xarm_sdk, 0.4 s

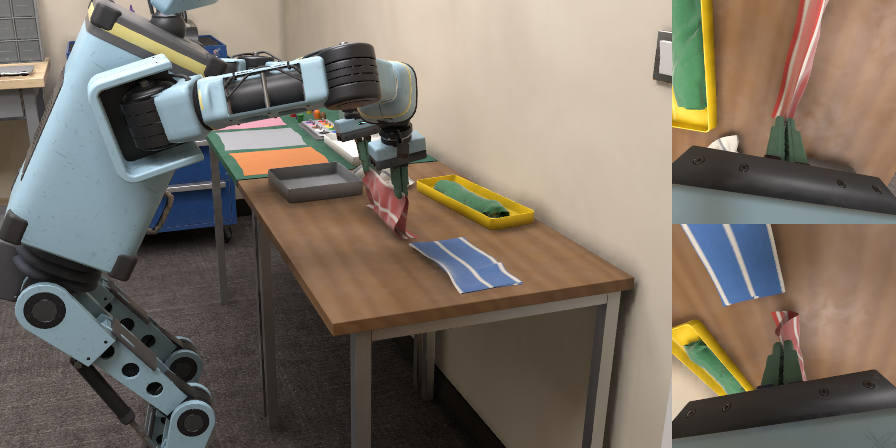R 573 -110 885, 15 14 -98, -99 0 -15, 2. L 574 101 886, 16 -14 -98, -99 0 -16, 2. Base. Camera -27 -1586 1381, 28 90 -34, 95 -30 -1
right.set_servo_cartesian([573.1, -109.5, 884.6, -171.1, 7.8, -88.6])
right.set_gripper_position(19)
left.set_servo_cartesian([574.4, 100.9, 886.2, -170.6, -8.0, -91.4])
left.set_gripper_position(17)
base.move(0.0, 0.0, 0.0)

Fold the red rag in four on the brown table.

right.set_servo_cartesian([541.5, -109.4, 862.1, -165.2, 7.7, -87.8])
right.set_gripper_position(14)
left.set_servo_cartesian([543.3, 100.7, 863.9, -164.5, -8.0, -92.2])
left.set_gripper_position(10)
